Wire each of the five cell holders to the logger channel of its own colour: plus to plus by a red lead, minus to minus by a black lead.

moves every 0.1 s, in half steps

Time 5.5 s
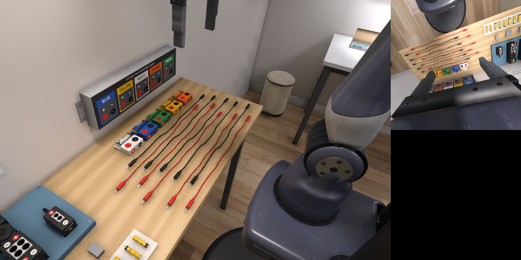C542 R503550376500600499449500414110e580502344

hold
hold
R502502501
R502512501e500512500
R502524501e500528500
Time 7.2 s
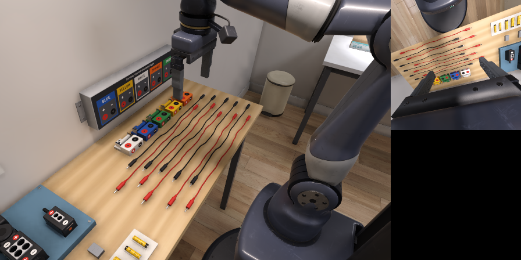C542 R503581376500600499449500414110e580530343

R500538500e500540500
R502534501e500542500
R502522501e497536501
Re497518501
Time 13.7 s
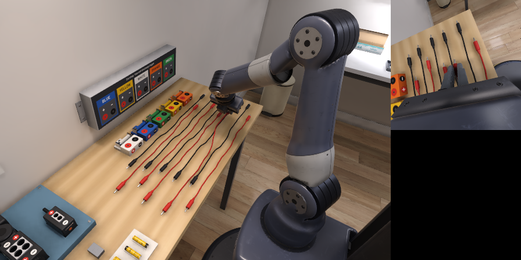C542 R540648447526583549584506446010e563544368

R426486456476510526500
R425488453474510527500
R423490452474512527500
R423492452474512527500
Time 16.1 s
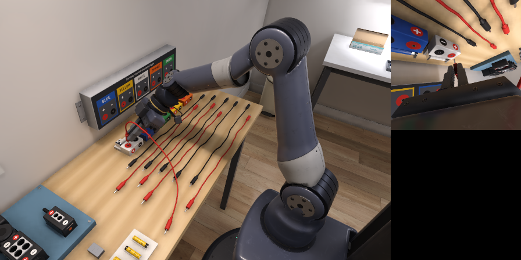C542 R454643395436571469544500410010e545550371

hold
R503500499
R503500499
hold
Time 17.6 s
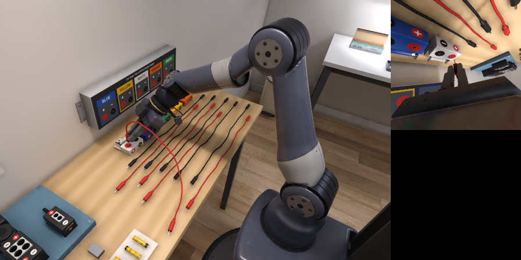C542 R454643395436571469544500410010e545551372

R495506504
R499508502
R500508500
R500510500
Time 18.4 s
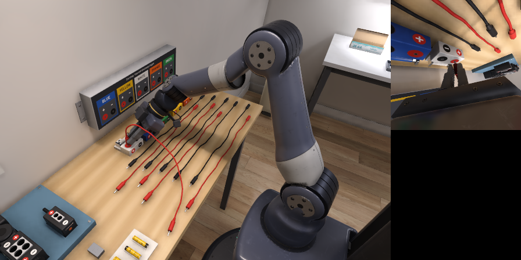C542 R454648396436570469544500410010e542553374

R500520500
R500524500
R500520500
hold
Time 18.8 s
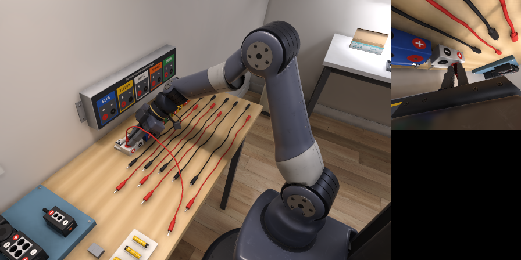C542 R454649396435569469544500410010e542553375

R501510498
R501502498
R501500498
hold
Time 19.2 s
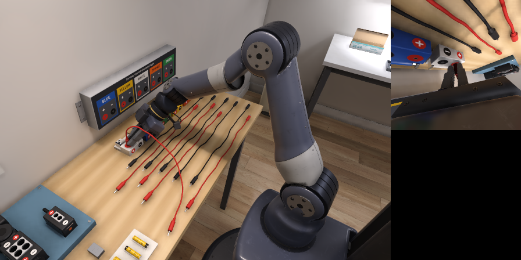C542 R454649396436570469544500410010e542553374

hold
R502500501500500500510
R502500501500500500507
hold
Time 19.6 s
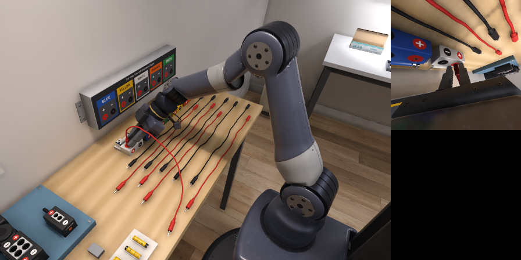C542 R454649396436570469544500410017e542553375

R501498498
R504492500
R508478502
R516460509504498497513
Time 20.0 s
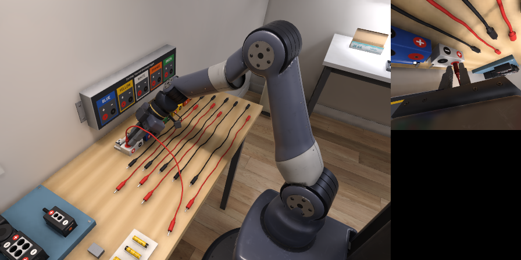C542 R454647396436570469544500410017e543552374

R523442513509496491500
R534434521513494485500
R549432535519492479500
R562444549523492476500
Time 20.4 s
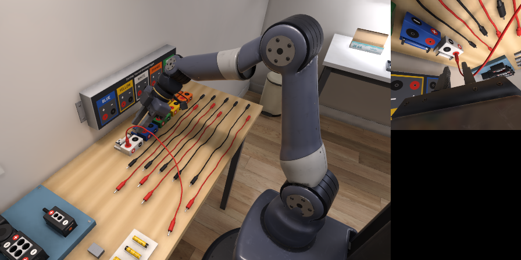C542 R462634401445580474548504412030e551547369

R573462562524490474500
R577480571524490474500
R578492574524490474500
R578498574524490474500
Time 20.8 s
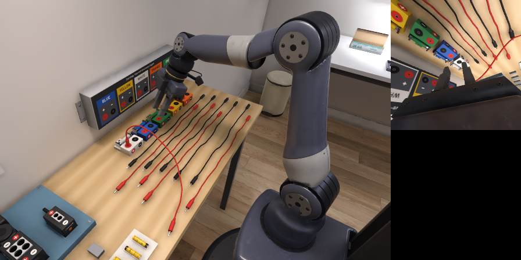C542 R478629416463592486555510417030e556545368

R578500574524490474500
R580500575525490473500
R576502573524490474500
R578502574525490473500
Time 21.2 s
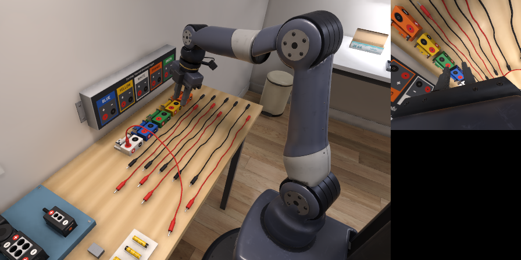C542 R495629432482598501563512424030e558546370

R578500574525488473500
R578500574524488474500
R580502575524490474500
R580502575525490473500
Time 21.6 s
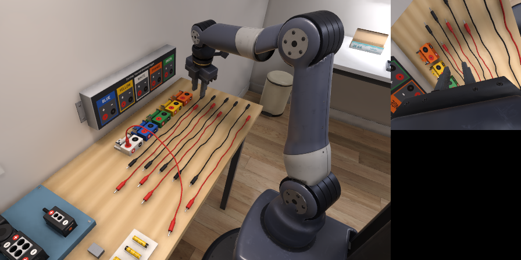C542 R512628449501598518572512431030e559546373

R580502575525490473500
R578502574524488474500
R578502574524488474500
R576508573525490473500
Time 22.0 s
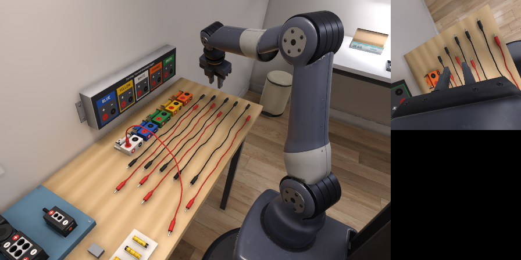C542 R529628465518592536579509439030e561547376

R573520571525490473500
R564542561524490474500
R548566545523490476500
R527578526521490479500
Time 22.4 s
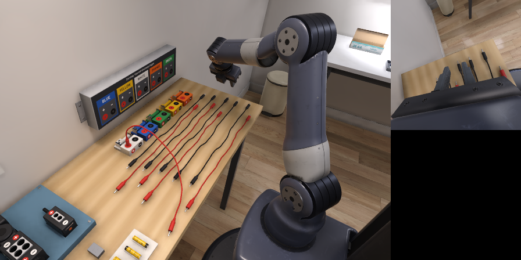C542 R543637478531579553584503446030e560550382

R510572510517490482500
R503556499511494488500
R499538497
R501526498501498498500
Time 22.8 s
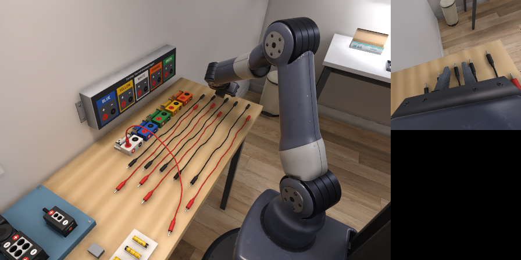C542 R544649480536571561586500450030e556554387

R501514498
R501508498500500500500
hold
hold
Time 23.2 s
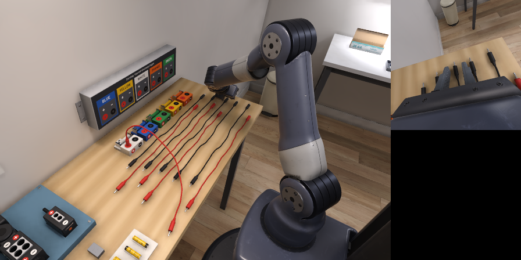C542 R544651480536570561587500450030e555554388

hold
R498510503500502500487
R495520509
R496524507
R499520502
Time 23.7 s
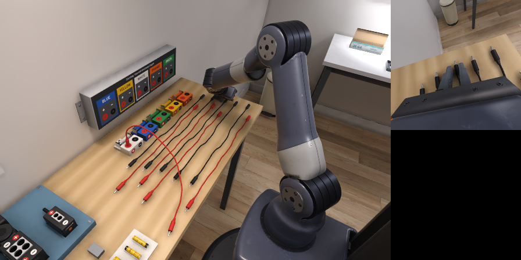C542 R544655481536570561586500449017e554557391

R501514498
R501510498499500502500
R501506498
R502504501
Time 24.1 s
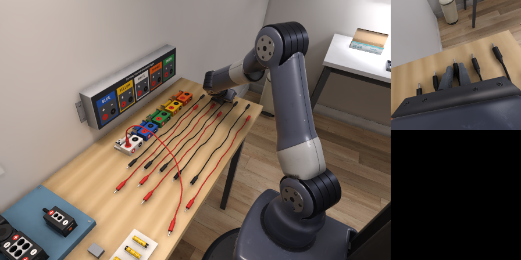C542 R544657481536571561586500449017e553558392

R502504501500500500483
hold
hold
hold
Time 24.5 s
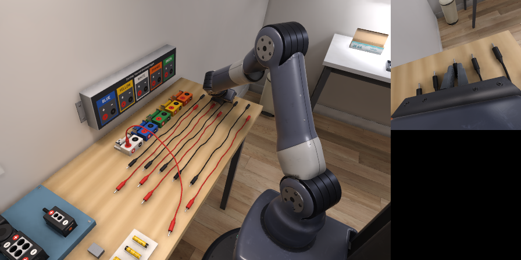C542 R544657481536571561586500449010e553558392

R500502500
R500490500498500503500
R497474496495502504500
R485460485490504510500
R468456471484506516500
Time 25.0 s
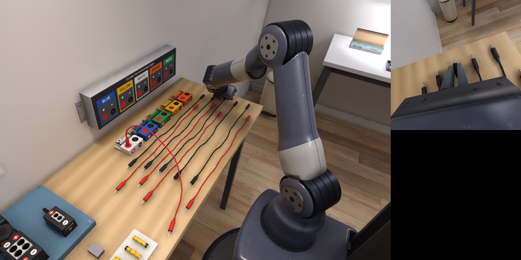C542 R542653480534575557585502448010e555555389

R450466454480510523500
R438476442476510526500
R434484438476510526500
R434488438475510527500
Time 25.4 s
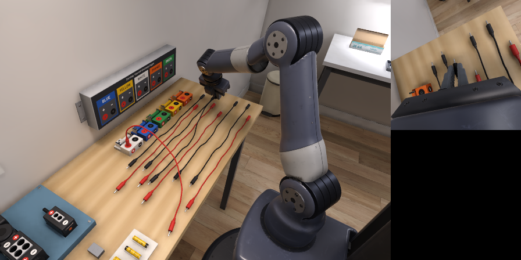C542 R529647468523588542580508441010e556551383

R431490436475510527500
R430490438474510527500
R432492437474510527500
R432490437475512527500
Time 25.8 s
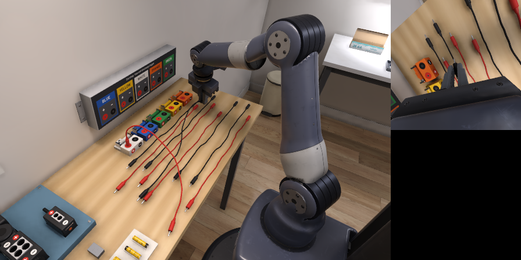C542 R514645454506597523574511433010e555550379

R432490437475512527500
R432492437475510527500
R433492440475510527500
R432490437474510527500
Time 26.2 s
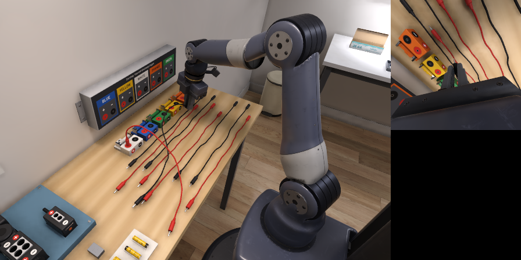C542 R499643441487599505565512425010e554549377

R432490437474510527500
R431490439475510527500
R431492439475512527500
R434492438475512527500
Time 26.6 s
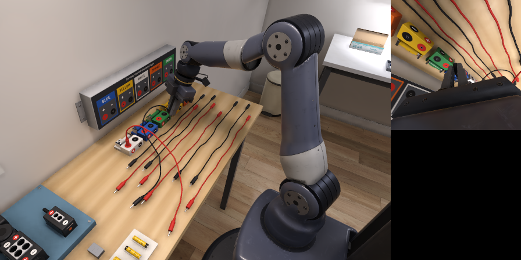C542 R483641427468594489557510418010e553549376

R434492438475510527500
R432490437475510527500
R432492437475510527500
R436496439476510526500
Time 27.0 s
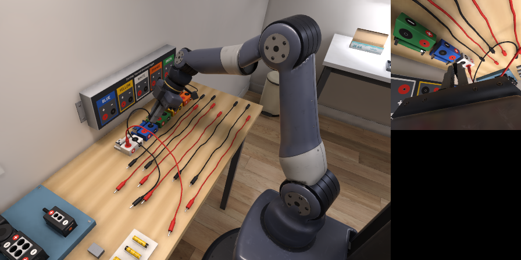C542 R468639413448582476549505413010e550549374

R444502448478510522500
R458510460483506518500
R475516475491504511500
R489520487497502505500
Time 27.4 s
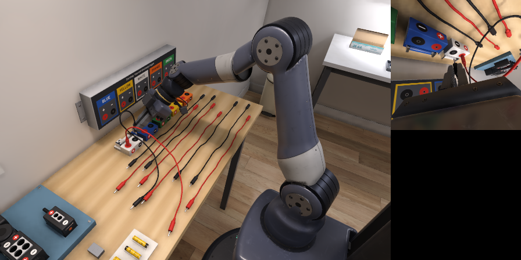C542 R458641404437571470543500410010e547551375

R496516495
R500510500
R503504499
hold
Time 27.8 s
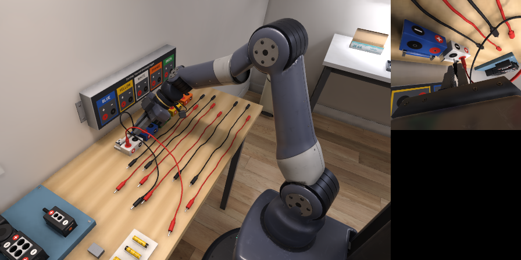C542 R458643404436571469543500410010e546552376

hold
hold
R500504500
R500510500
R501512498
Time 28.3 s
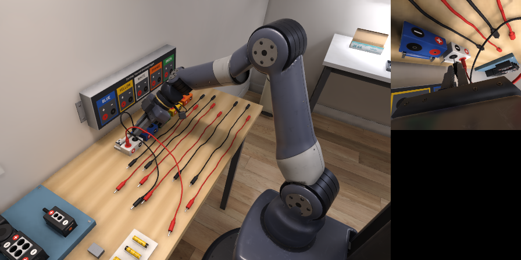C542 R458645404436571469543500410010e545552376

R503512499
R502512501
R502514501
R503516499
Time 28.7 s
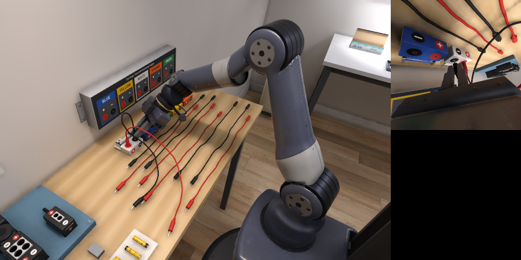C542 R458647404436570469543500410010e544553377

R503518499
R501522498
R501526498
R501524498
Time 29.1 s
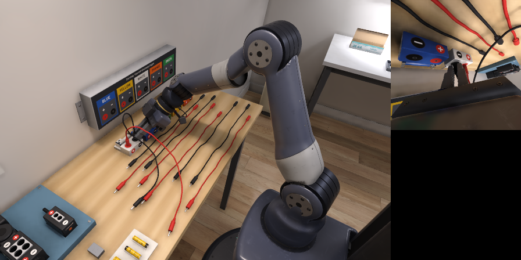C542 R458649404435569469543500410010e543554378

hold
R501514498
R501506498
R501504498
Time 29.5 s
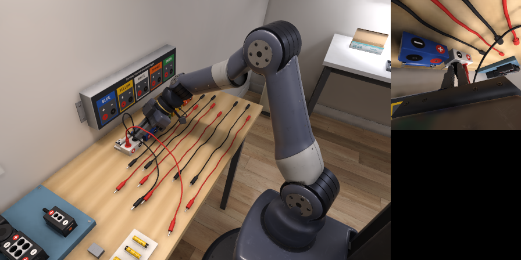C542 R458649404435570469543500410010e544554378

hold
hold
R500500500500500500500
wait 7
R500498500500500500510
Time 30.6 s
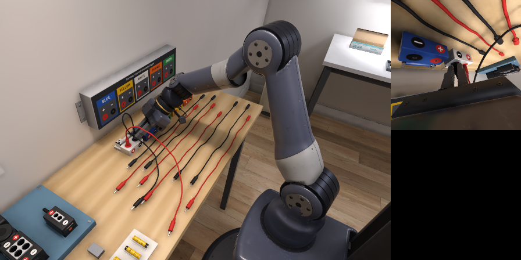C542 R458649404436570469543500410010e544554378

R500498500500500500507
R503500499
R503500499
R504496500
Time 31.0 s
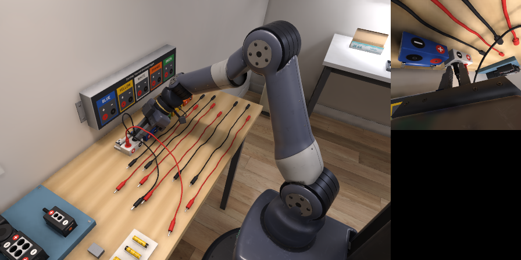C542 R458649404436570469543500410017e544554378

R510486503501500498500
R518476505502498497500
R525466512507496492500
R536460518512496486513
